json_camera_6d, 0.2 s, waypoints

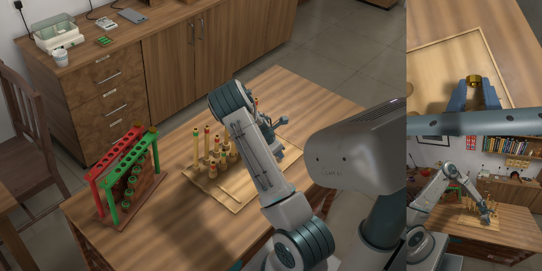R 286 67 1486, 47 48 74, 48 56 -67, 24. Base. Camera 1119, 0 -72 -69
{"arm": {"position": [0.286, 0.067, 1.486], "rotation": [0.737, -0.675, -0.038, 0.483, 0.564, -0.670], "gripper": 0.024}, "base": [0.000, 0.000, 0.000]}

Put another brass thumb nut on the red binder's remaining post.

{"arm": {"position": [0.290, 0.072, 1.491], "rotation": [0.661, -0.728, -0.183, 0.470, 0.592, -0.655], "gripper": 0.000}, "base": [0.000, 0.000, 0.000]}
